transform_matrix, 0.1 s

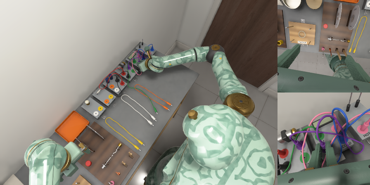R 657 -288 62, 70 -12 -70, -16 -99 1, 11. L 416 329 314, 0 0 -100, 0 -100 0, 110. Base. Camera 215 219 974, 30 -34 -89, -74 -67 0
right matrix: 0.692 -0.157 0.704 0.657 -0.103 -0.988 -0.119 -0.288 0.714 0.010 -0.700 0.062; gripper: 0.011
left matrix: 1.000 0.002 0.001 0.416 0.002 -1.000 0.000 0.329 0.001 0.000 -1.000 0.314; gripper: 0.110
base: 0.000 0.000 0.000

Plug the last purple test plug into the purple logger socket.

right matrix: 0.697 -0.159 0.699 0.656 -0.104 -0.987 -0.120 -0.289 0.710 0.010 -0.705 0.058; gripper: 0.000
